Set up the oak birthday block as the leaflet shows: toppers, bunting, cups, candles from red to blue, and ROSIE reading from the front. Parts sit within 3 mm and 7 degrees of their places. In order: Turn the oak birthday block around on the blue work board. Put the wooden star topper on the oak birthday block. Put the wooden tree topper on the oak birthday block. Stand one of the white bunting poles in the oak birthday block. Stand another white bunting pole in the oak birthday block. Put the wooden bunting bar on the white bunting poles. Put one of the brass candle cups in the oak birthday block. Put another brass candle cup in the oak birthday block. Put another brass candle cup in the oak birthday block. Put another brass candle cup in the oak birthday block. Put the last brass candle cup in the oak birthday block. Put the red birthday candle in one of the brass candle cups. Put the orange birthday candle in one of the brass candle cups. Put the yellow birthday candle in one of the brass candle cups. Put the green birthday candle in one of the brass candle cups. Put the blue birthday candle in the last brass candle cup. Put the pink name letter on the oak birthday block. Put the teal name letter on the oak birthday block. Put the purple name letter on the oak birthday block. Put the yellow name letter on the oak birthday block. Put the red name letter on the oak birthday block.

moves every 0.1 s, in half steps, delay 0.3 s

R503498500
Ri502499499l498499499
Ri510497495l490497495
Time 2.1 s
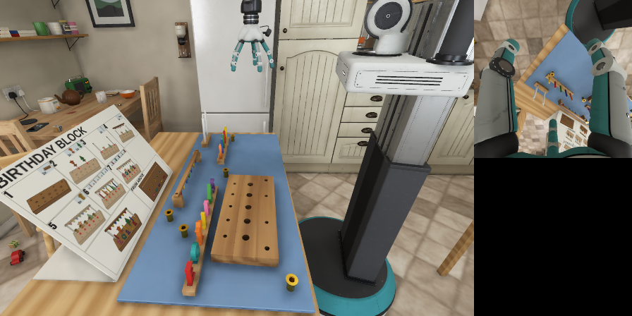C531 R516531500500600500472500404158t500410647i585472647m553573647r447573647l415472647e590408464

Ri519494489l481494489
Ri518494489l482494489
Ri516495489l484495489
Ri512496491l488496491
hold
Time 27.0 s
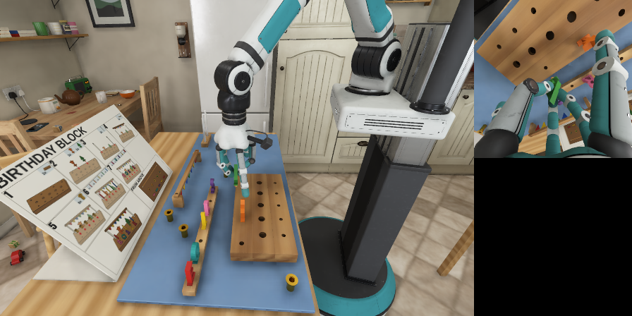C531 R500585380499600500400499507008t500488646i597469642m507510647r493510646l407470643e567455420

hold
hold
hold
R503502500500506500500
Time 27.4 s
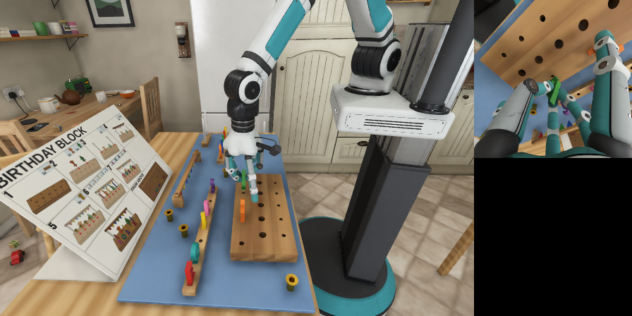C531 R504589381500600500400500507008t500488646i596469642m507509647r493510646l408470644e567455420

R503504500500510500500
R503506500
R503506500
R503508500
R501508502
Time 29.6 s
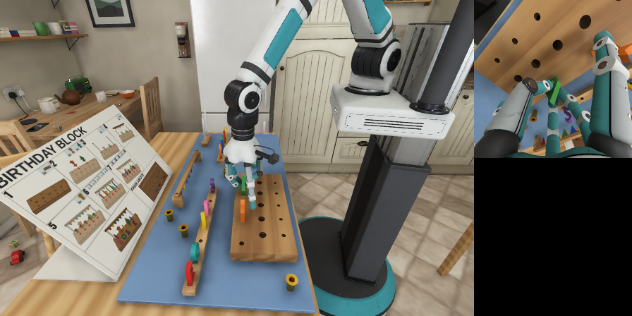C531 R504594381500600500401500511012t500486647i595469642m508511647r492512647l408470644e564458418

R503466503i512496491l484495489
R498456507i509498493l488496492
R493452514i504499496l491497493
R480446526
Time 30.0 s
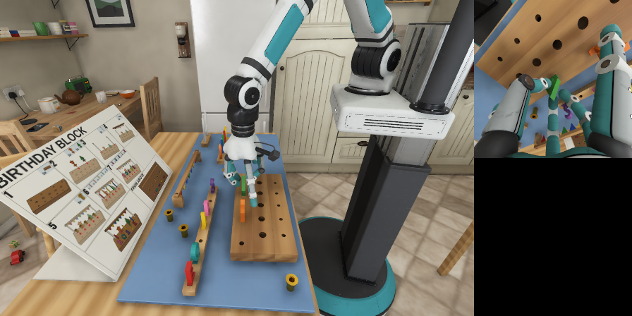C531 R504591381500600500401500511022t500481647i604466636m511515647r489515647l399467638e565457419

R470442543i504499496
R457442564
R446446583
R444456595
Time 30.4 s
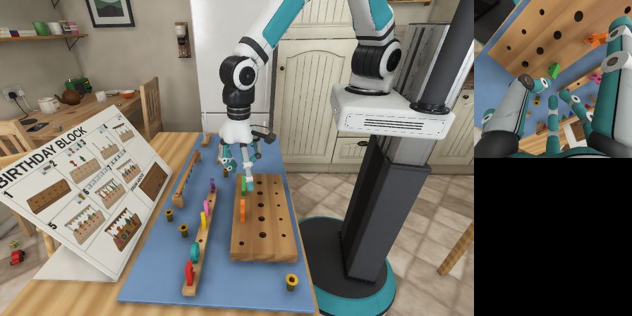C531 R500580385500600500401500511022t500481647i610464632m511516646r489515647l388464630e569452423

R443464601
R444472605500500500500
R449478609
R452482612
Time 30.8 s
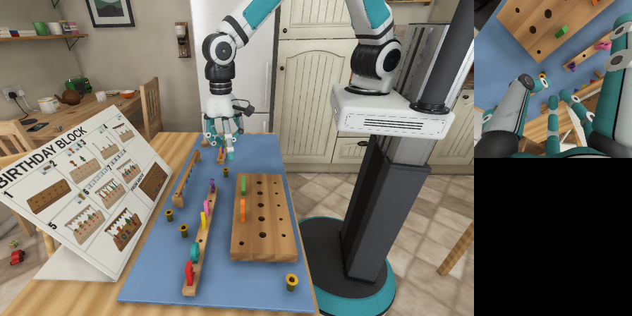C531 R488570403500600500401500511022t500481647i612464629m511516646r489515647l388464629e568450431

R455484612501498502500
R459488614
R460490615
R464494617501498502500
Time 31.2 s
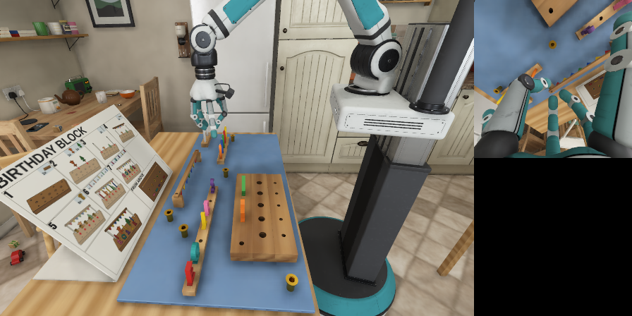C531 R476566427500600499401500511022t500481647i612464629m511516646r489515647l388464629e564451441

R469500616
R476510616500498500500
R483522609
R491540587
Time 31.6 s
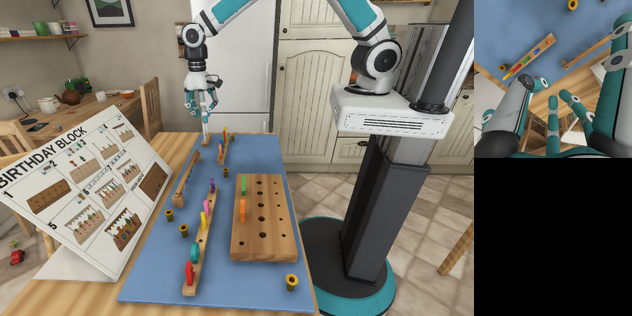C531 R467564452500600499400500509022t500481647i612464629m511516646r489515647l388464629e559454450

R500554560
R505560532
R505560516
R505556506
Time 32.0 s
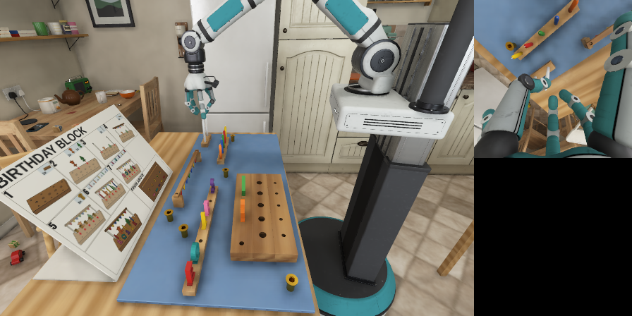C531 R464571473500600499400501508022t500481647i612464629m511516646r489515647l388464629e554460460

R504550502
R503540500501500502500
R503530500
R503516500
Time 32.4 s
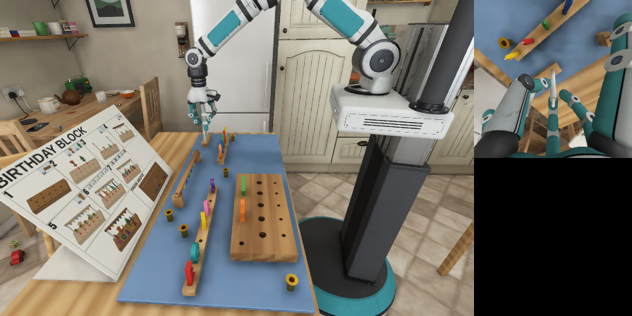C531 R464584476500600499400500508022t500481647i612464629m511516646r489515647l388464629e549466462

hold
hold
hold
Rt500504500m498498500r502497500
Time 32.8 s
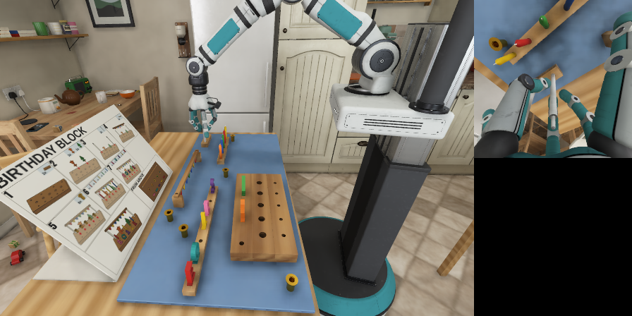C531 R464590476500600500400500508022t500481647i612464629m511516646r489515647l388464629e547469463

Rt500505500m497497500r503496500
Rt500505500m497496500r503496500
Rt500505500m497496500r503495500
Rt500505500m497496500r503495500
Rt500505500m497496500r503495500
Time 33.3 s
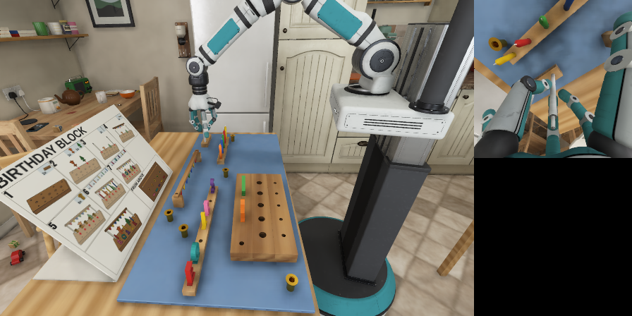C531 R464590476500600500400500508016t500485647i612464629m510514646r491513647l388464629e547469463

Rt500506500m497496500r504495500
Rt500502498m499498499r502498498
Rt500505496i497501503m497496497r504495496l503501503
Rt500507495i494502505m496495496r504495495l506502505
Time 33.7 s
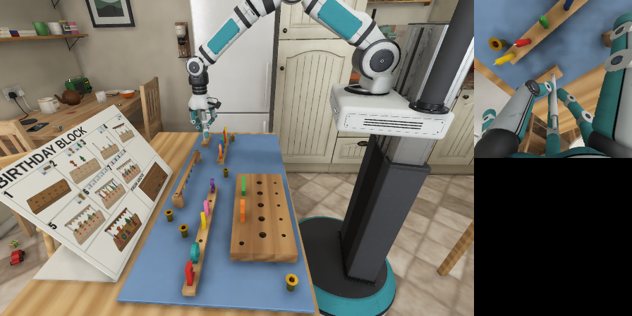C531 R464590476500600500400500508008t500489648i612464629m507510647r493509648l388464629e547469463

R504490502t500507496
R504476502i494502505m497496497l506502505
R504464499i494502505l506502505
R503456495i494502505l506502505
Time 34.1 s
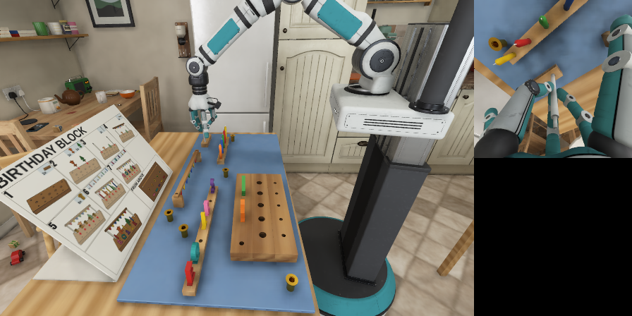C531 R464590476500600500400500508006t500489647i609465632m507510647r494508647l391465633e547469463

R510454474i494502504l506502504
R518454444i493502504l506502504
R527460413i494502504l505501503
R531468392i493502504l505502503
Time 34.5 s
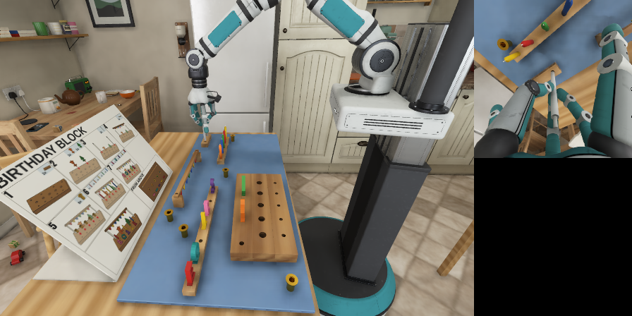C531 R465582475500600500400500508006t500490647i602467638m507510647r494508647l398467638e549465462

R530476382
R529482381499498498500
R527486382i498501501l503501501
R529488381
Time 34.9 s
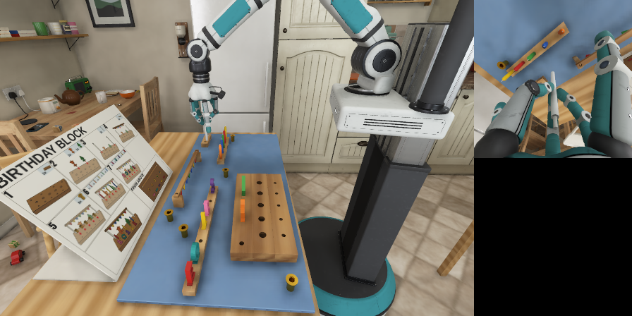C531 R470575455499600500400499508006t500490647i595469643m507510647r494508647l404469642e556457454

R529488381l503501501
R528490379
R528492379
R530494379
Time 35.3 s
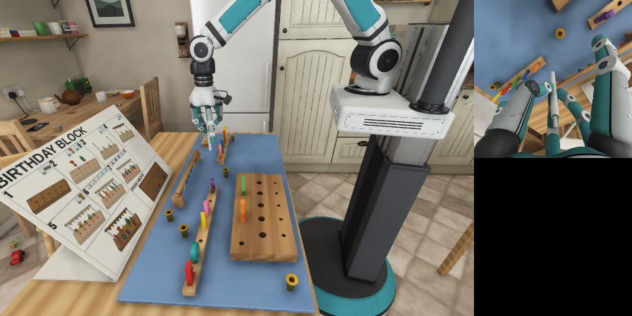C531 R476572428500600500400500507006t500490647i592470644m507510647r494508647l408470643e560454443

R530496379
R530496379
R530498379498498501500
R532500381
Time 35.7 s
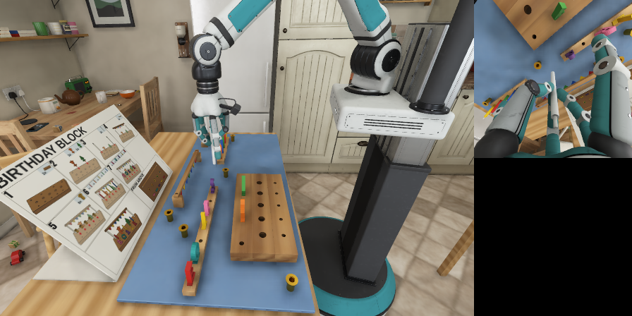C531 R482571401500600500400500507006t500490647i592471644m507510647r494508647l409471644e563454432

R533502382
R535504381
R536506383
R539510383
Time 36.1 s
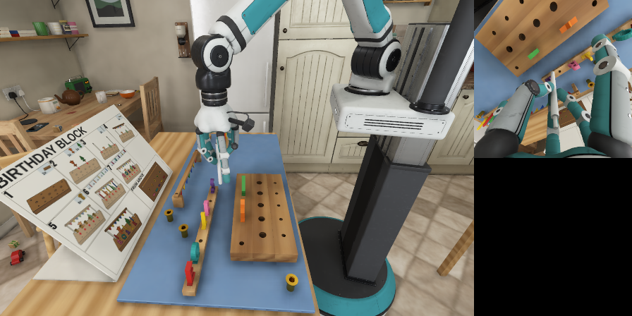C531 R488571374500600500400500507006t500490647i592471644m507510647r494508647l409471644e564456421

R538516391
R538524404
R531528433
R519530466
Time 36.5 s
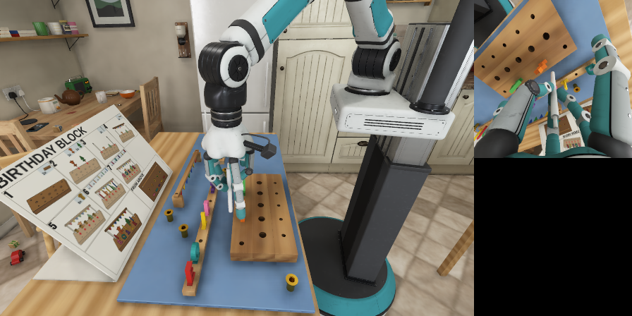C531 R496574348500600500400500507006t500490647i592471644m507510647r494508647l409471644e565463409

R508522488
hold
hold
R503498503
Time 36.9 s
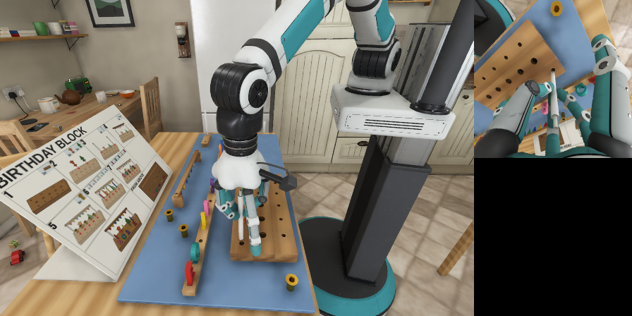C531 R501580336500600500400500507006t500490647i592471644m507510647r494508647l409471644e566469400

hold
R501500502500498500500
R503502500
R503504500i499500500m496496497r503496498
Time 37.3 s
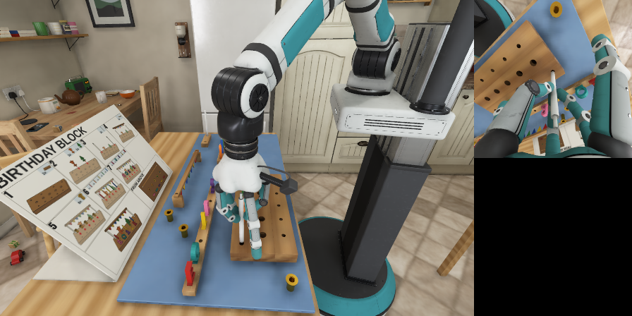C531 R501581336500600500400500507006t500490647i592471644m507510647r494508647l409471644e566470400

R503504500
R503506500
R504508502
R503510503
